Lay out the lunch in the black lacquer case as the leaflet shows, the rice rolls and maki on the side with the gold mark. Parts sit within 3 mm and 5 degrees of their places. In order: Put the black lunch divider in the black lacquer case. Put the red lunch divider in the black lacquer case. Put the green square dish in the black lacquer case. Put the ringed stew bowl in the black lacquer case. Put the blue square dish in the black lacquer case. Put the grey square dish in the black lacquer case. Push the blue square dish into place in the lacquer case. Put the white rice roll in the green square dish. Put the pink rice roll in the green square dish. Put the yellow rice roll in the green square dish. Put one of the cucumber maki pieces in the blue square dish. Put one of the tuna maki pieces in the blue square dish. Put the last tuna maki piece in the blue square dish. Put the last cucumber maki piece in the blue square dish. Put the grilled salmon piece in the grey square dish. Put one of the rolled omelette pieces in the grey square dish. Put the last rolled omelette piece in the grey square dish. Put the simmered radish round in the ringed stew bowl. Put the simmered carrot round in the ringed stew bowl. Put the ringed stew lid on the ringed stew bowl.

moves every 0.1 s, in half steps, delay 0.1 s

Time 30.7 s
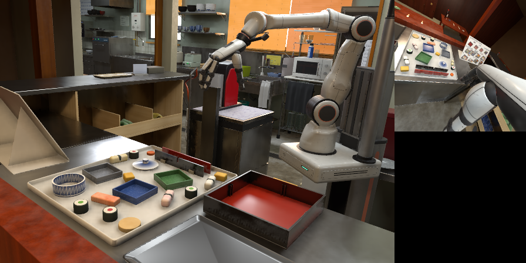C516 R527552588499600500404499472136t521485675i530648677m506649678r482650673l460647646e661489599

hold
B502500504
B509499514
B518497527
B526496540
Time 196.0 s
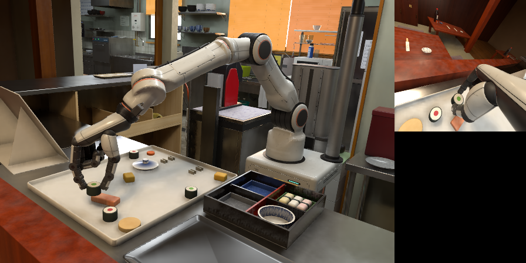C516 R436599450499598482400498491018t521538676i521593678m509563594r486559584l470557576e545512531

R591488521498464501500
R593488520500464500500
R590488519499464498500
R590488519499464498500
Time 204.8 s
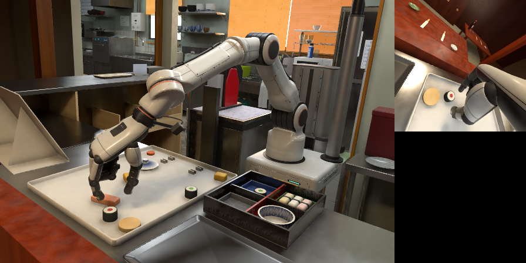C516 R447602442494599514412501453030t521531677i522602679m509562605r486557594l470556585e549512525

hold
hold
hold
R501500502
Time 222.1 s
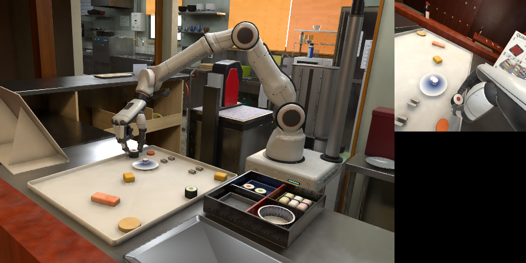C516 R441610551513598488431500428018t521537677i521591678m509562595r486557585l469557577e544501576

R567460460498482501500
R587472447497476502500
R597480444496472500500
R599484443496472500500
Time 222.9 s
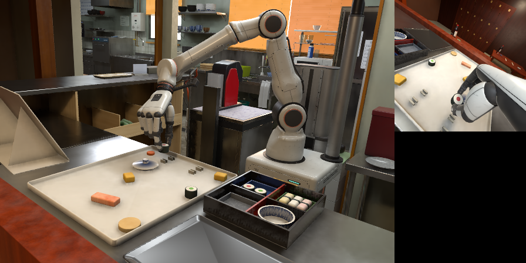C516 R474598531513599489457495410018t521537677i521591678m509562595r486559584l470558576e567490570

R596490442496474498500
R596492442496472498500
R597494444494472499500
R597496444493472497500
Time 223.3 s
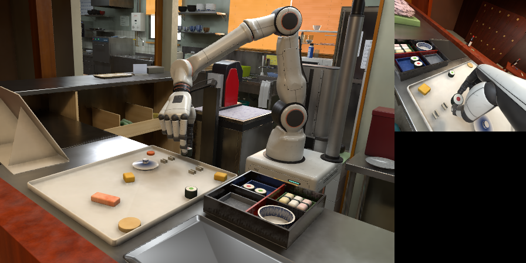C516 R495596518514598489477493403018t521537677i521591678m509562595r486559584l470558576e579487569

R597498444495472496500
R596500442495472496500
R596502442493474497500
R597502444493474497500
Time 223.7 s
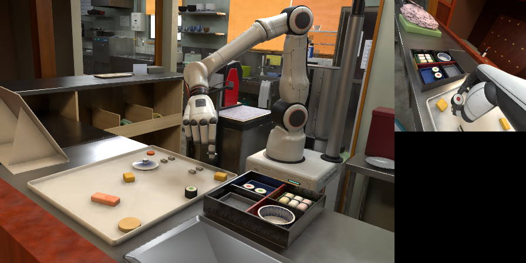C516 R516596506516598490497490400018t521537677i521591678m509562595r486559584l470558576e588486569

R595504445495474496500
R597506444495472496500
R596506442493472497500
R589504446493476497500
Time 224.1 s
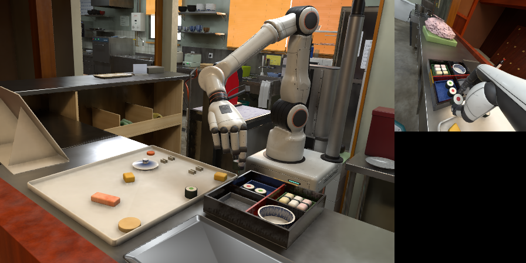C516 R537597494519598491517488402018t521537677i521591678m509562595r486559584l470558576e593486570

R580504454493478497500
R562504463495484496500
R542502476495488496500
R521500489t500506499m500500499
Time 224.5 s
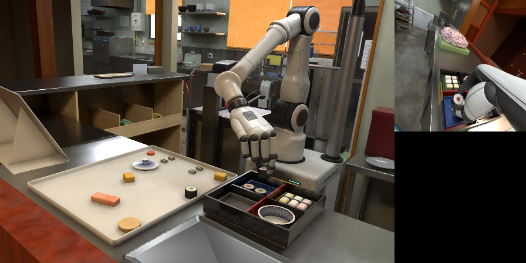C516 R554598483521598492533486407018t521537677i521591678m509562595r486559584l470558576e594486571

hold
hold
R500500500
hold
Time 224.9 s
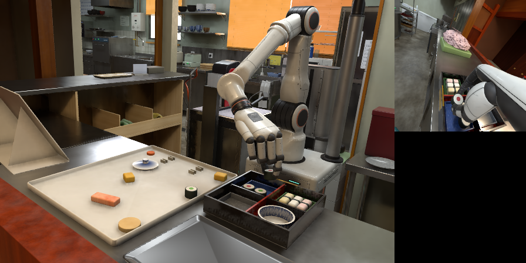C516 R557598482522597491535484408018t521538677i521591678m509562594r486559584l470558576e594486571

hold
hold
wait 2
R497516502
R492534503501502502500
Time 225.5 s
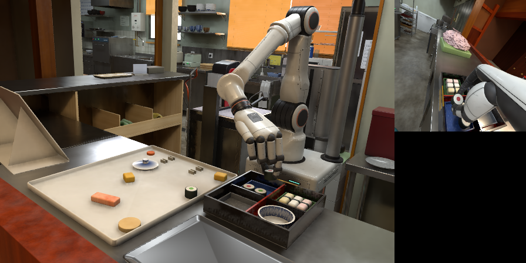C516 R557598481522597491535484408018t521538677i521591678m509562594r486559584l470558576e594486570

R494538502
R498532501
R498524501498500501500
R498518501
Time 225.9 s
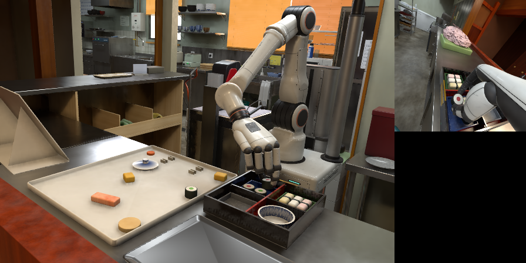C516 R556606482522597492535484407018t521538677i521591678m509562594r486559584l470558576e589486567

hold
R501502502
R501498502
hold
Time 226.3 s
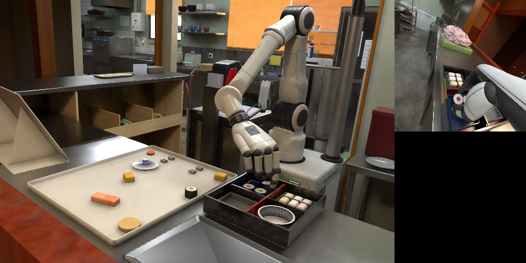C516 R556608482522597491535484408018t521538677i521591678m509562594r486559584l470558576e588486566

hold
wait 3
R498500504
hold
hold
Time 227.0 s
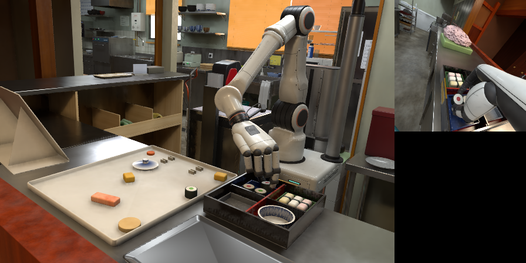C516 R556608482521597491535484408018t521538677i521591678m509562594r486559584l470558576e588486566

hold
hold
R499498503
hold
R499500503
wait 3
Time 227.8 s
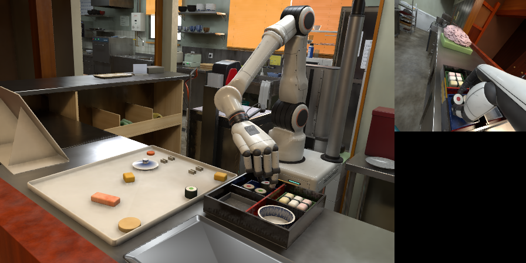C516 R556608482521597491535484408018t521538677i521591678m509562594r486559584l470558576e588486566

Rt500503499i500498499
Rt499500500i500499500l500500501
Rt500499500i500501500l500500501
Rt500498500i500501500l501500500
Rt501498500i500502500l501500499
Rt501497500i500503500
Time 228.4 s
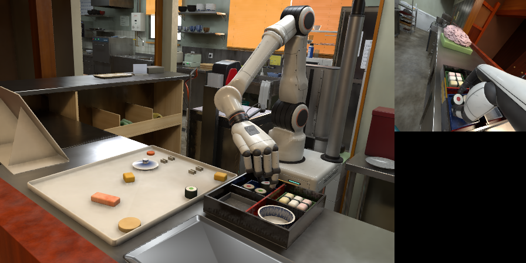C516 R556608482521597491535484408021t521536677i521593678m509562594r485559584l469558576e588486566

Rt500499500i500504500m500500503r500499502l500499502
Rt500501500m500501505
Rm500500503r500500503
Rm500500503r500500503l501500502
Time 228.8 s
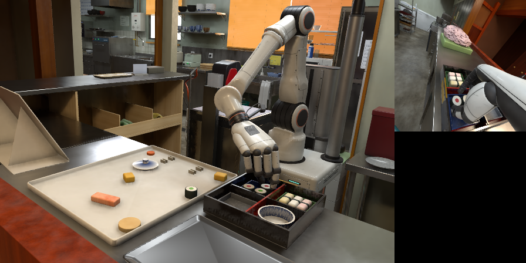C516 R556608482521597491535484408024t521534677i521597678m509562597r486558585l469557578e588486566

Rm500500503r500498504l501500502
Rr500498504l501500502
Rm500500503r500500503l500500502
R500486500m499500503r500500503l500500502
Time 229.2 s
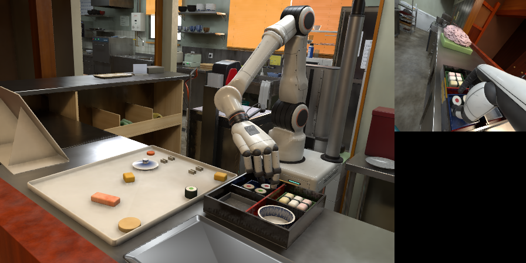C516 R556608482521597491535484408023t521535677i522598678m509562600r486556590l469556580e588486566

R498462501m499500503r500500503l500500502
R491448501501506502500t500495500i500504500m500500503r500500502l501500502
R478450502502514503500
R464464499503522505500m500500502l501499501
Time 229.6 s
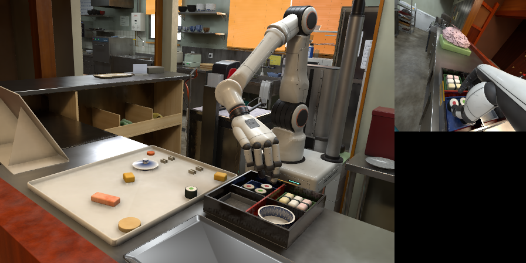C516 R555602482521597491533484407025t521534677i522599678m509562603r486557593l469556583e592486569

R454482498503530508500t500499500l501499501
R450494496504534510500
R448496497505536511500
R448496497505534511500
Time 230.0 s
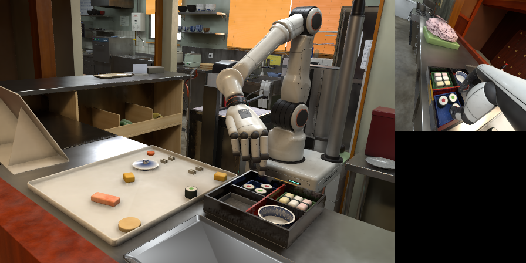C516 R545597481514598490513488402030t521531677i522602678m509562605r486557593l470556584e598486574

R448498497505534511500
R446500496503536512500
R448500497504536514500
R448502497506534513500
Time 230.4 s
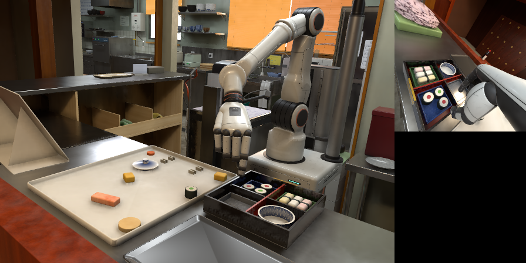C516 R533596481505599490487491401030t521531677i522602678m509562605r486557594l470555584e600486576

R447504495506534510500
R447508495508534509500
R450508496510532508500
R455508496508530509500
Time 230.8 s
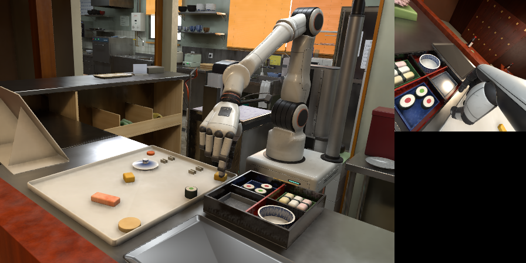C516 R521597480497600496462495408030t521531677i522602678m509562605r486557594l470555584e599486575

R459508495508528509500
R463510497507526507500
R460508497507524507500
R463510497507524507500
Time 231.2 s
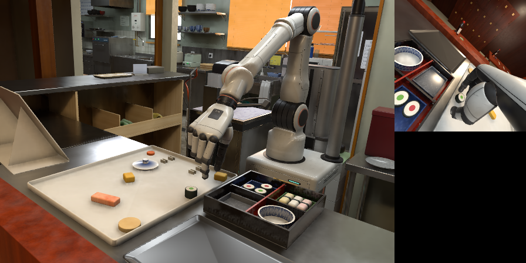C516 R511599479493600502443498418030t521531677i522602678m509562605r486557594l470555584e595486572

R462508496507524507500
R460510497509526506500
R456510497509528506500
R458508498507524507500
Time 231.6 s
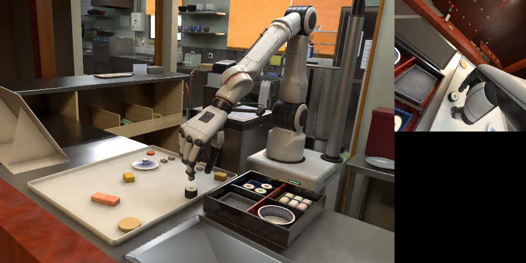C516 R503601478491599509429500430030t521531677i522602678m509562605r486557594l470555584e590486566

R468506499506518506500
R482504497503512505500
R493502500
hold
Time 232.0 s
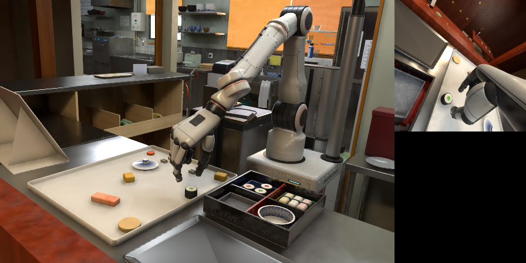C516 R496603477490599513419500441030t521531677i522602678m509562605r486557594l470555584e585487560

hold
hold
hold
hold
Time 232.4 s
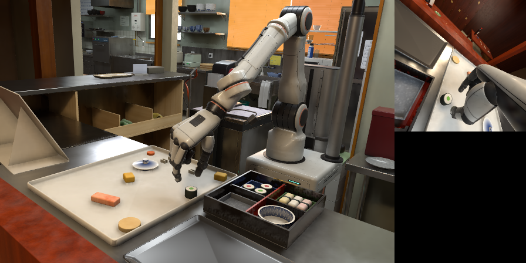C516 R496603478489598514419500441030t521531677i522602678m509562605r486557594l470555584e585487560

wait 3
R508512490
R514524482
R514530484
R507528493
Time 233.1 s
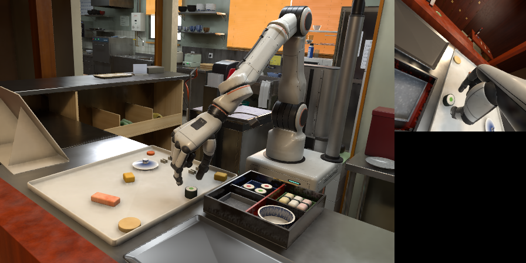C516 R497605475490598514419500441030t521531677i522602678m509562605r486557594l470555584e584487558

R502530499
R500526500
R501514502
R501504502
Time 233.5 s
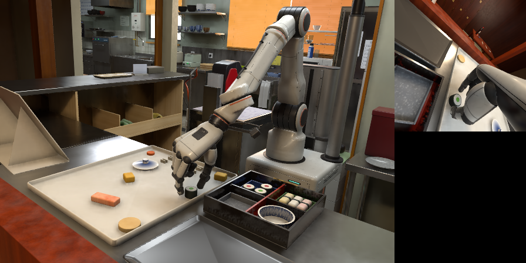C516 R498612474490598514419500441030t521531677i522602678m509562605r486557594l470555584e581488555

hold
Rt500504500i500496500
Rt500509500i500490500
Rt500513500i500487500
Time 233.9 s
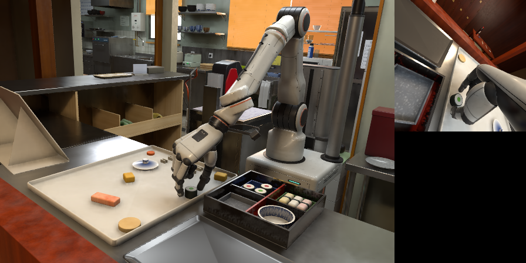C516 R498613474490598514419500441029t521532677i522601678m509562605r486557594l470555584e581488555

Rt500504500i500498500
Rt500503499i500496498m500500498r500501498l500500499
Rt500504498i500495498m500499495r500500496l500500496
Rt500506498i500492498r500500496
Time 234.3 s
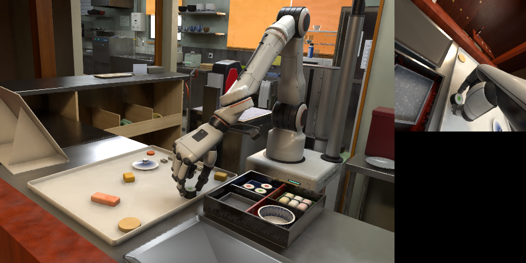C516 R498612474490598514419500441019t521538677i522594678m509562605r486557593l470556584e581488555

Rm500500495r500500496l501501496
Rt501506499i501494499m500500495r500500496l501501497
Rr500501496l501501497
Rm500501496
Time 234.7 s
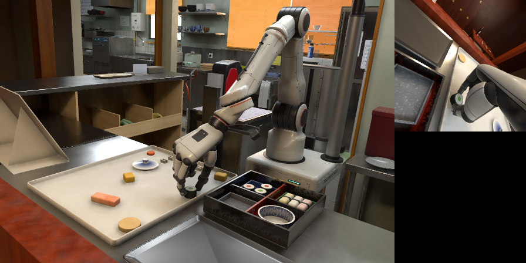C516 R498613474490598514419500441018t521538676i521593678m509562598r486557588l470556579e581488555

R501494502r500502498l500501498
R501476502
R505458504
R528448511500508500500
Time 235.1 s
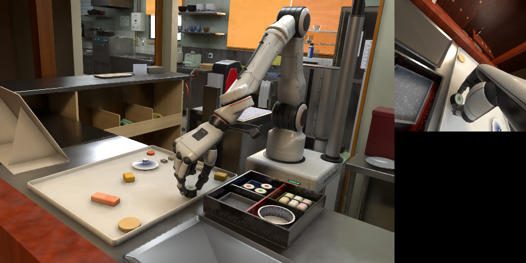C516 R498611474489598514419500441018t521538676i522593678m509563594r486559585l470558576e582488556

R553450516500516500500
R575462521500524500500
R588472523502528499500
R593482527502530499500
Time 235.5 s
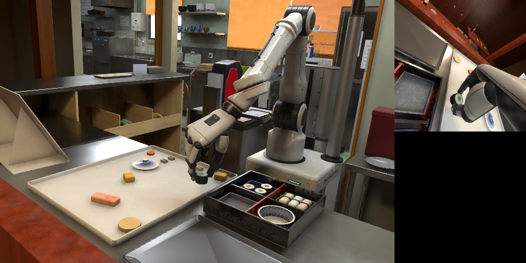C516 R509601477490599514413499450018t521538676i522593678m509563594r486559584l470558576e590486565

R595488527502530499500
R593494527502530496500
R591500525502530496500
R584504525502526496500
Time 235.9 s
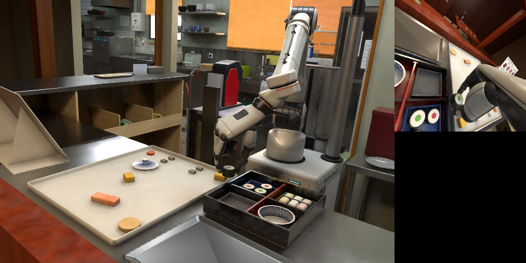C516 R529597483493599515404498471018t521538676i522593678m509563594r486559584l470558576e595486574

R572504521502522496500
R556506517502518496500
R538506512502512496500
R520502506
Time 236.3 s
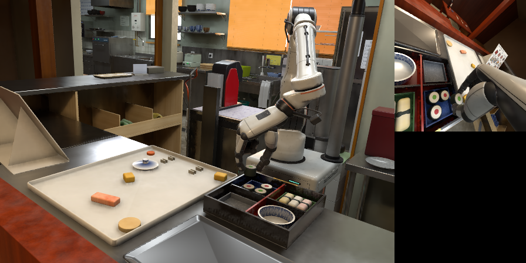C516 R545598487496599515401498487018t521538676i522593678m509563594r486559584l470558576e595486577

R507500503502502496500
hold
R498500501
R498500501502500499500
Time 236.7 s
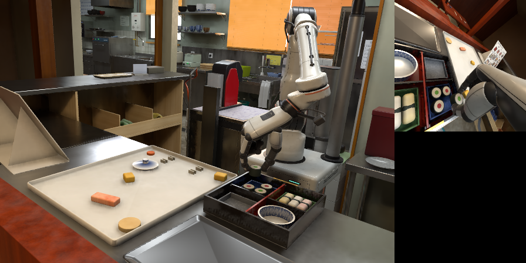C516 R548599488498599516400499490018t521538676i522593678m509563594r486559584l470558576e594486576

hold
hold
hold
hold
R503516501
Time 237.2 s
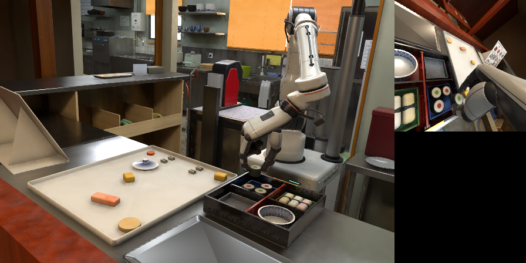C516 R548599488498598517400500490018t521538676i522593678m509563594r486559584l470558576e594486576

R507532500
R506534501
R502528499497498499500
R498522501
